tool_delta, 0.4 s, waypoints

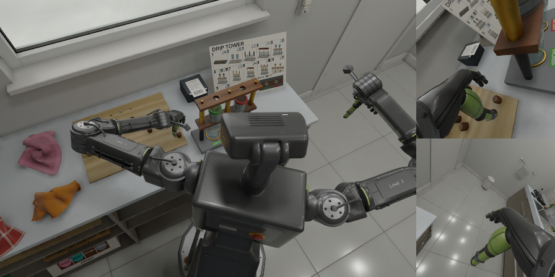R 602 806 628, -1 100 0, 93 1 37, 96, tips 15 -12 123, 21 106 124, 4 106 125, -13 107 122, -28 104 102. L -112 1063 709, 1 100 0, -32 1 -95, 68, tips 15 -5 124, 24 -88 125, 7 -88 125, -10 -40 66, -21 -39 59. Base. Camera 1941, 2 85 52, 100 -3 0

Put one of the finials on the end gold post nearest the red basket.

R501501500 L499499545500499500486t500493500i500508500m500508500r500500499l500500500 B500500500
